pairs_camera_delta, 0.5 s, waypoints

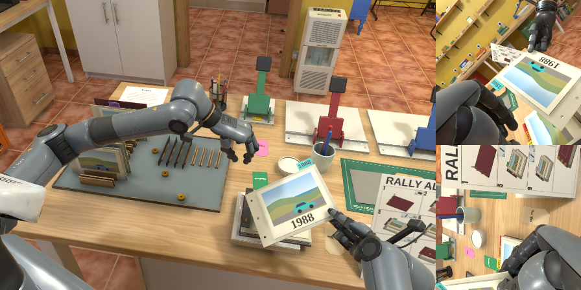R 278 166 792, -58 -53 62, 43 45 78, 0, tips 17 39 123, 24 54 125, 6 54 124, -14 43 56. L 60 33 881, 16 69 70, -98 3 19, 13, tips 17 -32 124, 25 -61 125, 6 -61 125, -13 -40 67. Base. Camera 870, 3 -76 -65

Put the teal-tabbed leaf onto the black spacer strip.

R: position x=-15 y=+40 z=+104 rotation rx=-11.6 ry=+2.9 rz=+27.7 thumb thumb_x=+6 thumb_y=+32 thumb_z=-17 index index_x=-2 index_y=-19 index_z=-9 middle middle_x=+0 middle_y=-15 middle_z=-8 ring ring_x=+0 ring_y=+0 ring_z=+0 | L: position x=+28 y=+17 z=+72 rotation rx=+18.2 ry=+14.4 rz=+25.9 grip=+1 thumb thumb_x=+0 thumb_y=+0 thumb_z=+0 index index_x=+0 index_y=+0 index_z=+0 middle middle_x=+0 middle_y=+0 middle_z=+0 ring ring_x=+0 ring_y=+0 ring_z=-1 | base forward=+0 left=+0 turn_left=+0.0
